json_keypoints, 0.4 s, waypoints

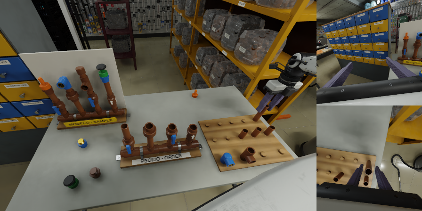R 364 -723 102, 0 0 -100, -27 -96 -1, 46. L 416 485 243, 96 20 -21, 21 -98 0, 128. Base. Head -24 45. Camera 144 -33 606, 65 -29 -71, -41 -91 0
{"right": {"points": [363.7, -723.2, 222.1, 372.9, -690.9, 102.3, 355.4, -754.5, 102.0]}, "left": {"points": [301.2, 460.9, 268.6, 431.2, 412.5, 243.3, 400.8, 557.4, 243.1]}, "base": [0.0, 0.0, 0.000], "head": [-0.417, 0.786]}

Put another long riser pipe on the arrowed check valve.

{"right": {"points": [363.6, -722.8, 215.8, 367.2, -710.4, 95.8, 360.3, -735.4, 95.8]}, "left": {"points": [300.5, 460.3, 269.2, 430.5, 412.0, 243.8, 400.0, 556.9, 243.5]}, "head": [-0.415, 0.785]}
